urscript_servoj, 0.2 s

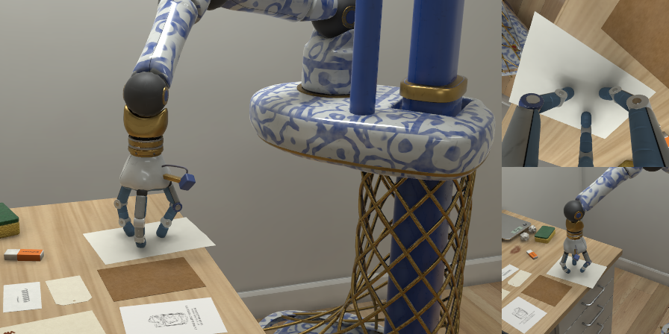R joints -56 72 42 67 -50 57 51, 186 577 775, 2 2 -100, 60 80 2, 45, tips 0 -28 146, 25 18 147, -27 17 147. Torso joints 539. Camera -563 1726 1362, 41 -86 -32, -90 -44 2
servoj([-0.9857, 1.2601, 0.7354, 1.1681, -0.8749, 1.0019, 0.8835])
rq_move(175)
set_thumb([0.000, -0.028, 0.146])
set_index([0.025, 0.018, 0.147])
set_middle([-0.027, 0.017, 0.147])
set_torso([0.539])

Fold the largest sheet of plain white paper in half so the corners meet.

servoj([-0.9824, 1.2047, 0.7073, 1.3224, -0.8713, 0.9298, 1.0322])
rq_move(166)
set_thumb([0.000, -0.033, 0.148])
set_index([0.030, 0.013, 0.148])
set_middle([-0.028, 0.015, 0.148])
